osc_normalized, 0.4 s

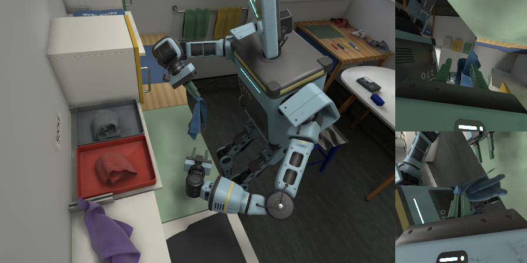R 378 -28 369, -47 58 -67, 66 -28 -70, 3. L 384 104 148, -47 -85 -25, 87 -49 0, 44. Base. Camera 697 667 1012, -30 -59 -75, -93 35 10

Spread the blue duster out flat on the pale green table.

[-0.006, 0.010, -0.003, -0.001, 0.001, 0.073, 1.00, -0.008, -0.010, -0.008, 0.006, -0.008, -0.066, 0.20, 0.000, 0.000, 0.000]
